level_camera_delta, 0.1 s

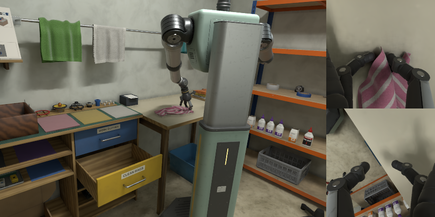R 448 403 1702, -13 99 7, -28 -11 95, 40, tips 0 -29 145, 23 100 131, 0 28 147, -23 102 129. L 242 509 1711, 30 94 13, 42 -1 -91, 19, tips 0 19 144, 23 -97 134, 0 -18 146, -23 -99 132. Base. Camera 1286, 2 29 96, 100 -6 0

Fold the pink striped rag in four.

R500500500500500500501t500500500i500503497m500500500r500500500 L499502500500500500515t500509502i500495496m500495501r500497497
